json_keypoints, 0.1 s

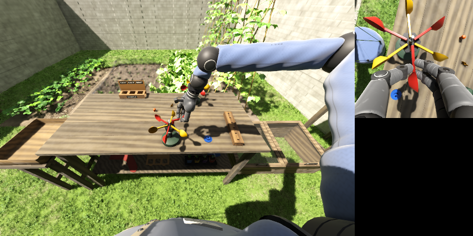R 649 -56 1012, 11 26 -96, 98 15 15, 0, tips 0 -13 176, 15 10 177, -15 10 178. Base. Camera 138 -9 1509, 72 -3 -70, -5 -100 0
{"arm": {"points": [636.0, -87.7, 1127.1, 638.7, -57.6, 1010.6, 658.6, -54.6, 1013.6], "thumb": [0.0, -12.7, 175.9], "index": [15.2, 10.3, 177.4], "middle": [-15.2, 10.1, 178.1]}, "base": [0.0, 0.0, 0.000]}

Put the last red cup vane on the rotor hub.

{"arm": {"points": [635.0, -86.4, 1124.0, 638.0, -55.7, 1007.5, 657.6, -52.9, 1010.5], "thumb": [0.0, 0.3, 170.0], "index": [15.2, 1.9, 173.7], "middle": [-15.2, -0.1, 173.8]}, "base": [0.0, 0.0, 0.001]}
